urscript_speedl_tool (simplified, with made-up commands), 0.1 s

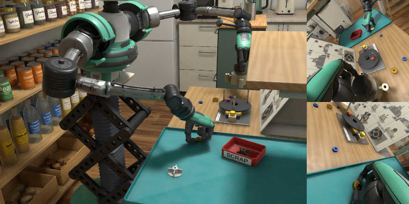R 131 557 937, 1 100 -1, 92 0 40, 10, tips 18 29 107, 18 63 109, 6 45 63, -10 43 56, -22 42 51. L 355 408 1311, 0 100 0, 8 0 100, 27, tips 15 -18 124, 15 -74 125, 6 -45 63, -10 -43 56, -22 -42 51. Base. Camera 558, -2 39 92, 100 5 0

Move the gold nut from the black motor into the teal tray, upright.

right: speedl(in_tool([0.000, 0.000, 0.000, 0.00, 0.00, 0.09]), a=5)
right: rq_move(237)
right: set_thumb([0.002, -0.026, 0.014])
right: set_index([-0.004, 0.058, 0.022])
right: set_middle([0.000, 0.000, 0.000])
right: set_ring([0.000, 0.000, 0.000])
right: set_little([0.000, 0.000, 0.000])
left: speedl(in_tool([0.000, 0.000, 0.000, 0.00, 0.00, 0.00]), a=5)
left: rq_move(222)
left: set_thumb([0.000, 0.000, 0.000])
left: set_index([0.000, 0.000, 0.000])
left: set_middle([0.000, 0.000, 0.000])
left: set_ring([0.000, 0.000, 0.000])
left: set_little([0.000, 0.000, 0.000])
set_base([0.000, 0.000, 0.00])
